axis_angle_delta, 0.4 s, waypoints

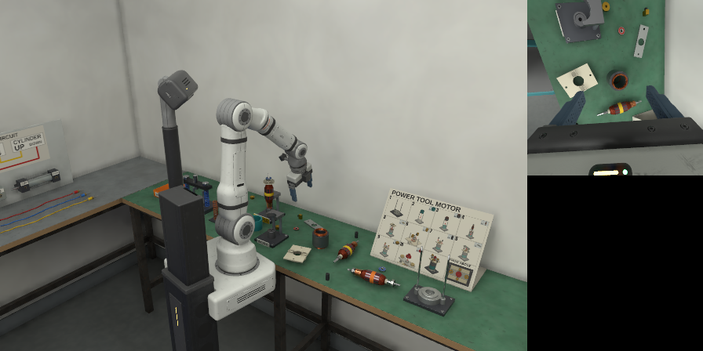R 459 66 1084, 29 13 -95, 95 11 30, 94. Base. Camera -795 -1213 1899, 59 71 -38, 77 -64 -3

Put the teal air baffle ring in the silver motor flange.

position: -4.0 11.6 -2.8; rotation: -0.19 0.00 0.98 26.5
base: 0.0 0.0 0.0
